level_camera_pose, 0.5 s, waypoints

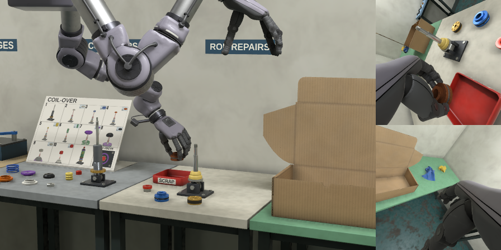R 146 23 1426, 0 100 0, 99 0 11, 96, tips 15 -12 123, 26 105 124, 5 106 125, -16 106 122, -40 102 103. L -41 405 2115, 25 94 23, -67 0 74, 39, tips 14 -21 124, 23 -74 125, 5 -75 125, -13 -68 122, -33 -69 109. Base. Camera 1286, 0 14 99, 100 0 0
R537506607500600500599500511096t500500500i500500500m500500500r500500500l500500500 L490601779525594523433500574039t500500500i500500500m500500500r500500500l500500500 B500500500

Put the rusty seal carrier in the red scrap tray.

L489610781524594524428500570024t503476494i499515497m500509498
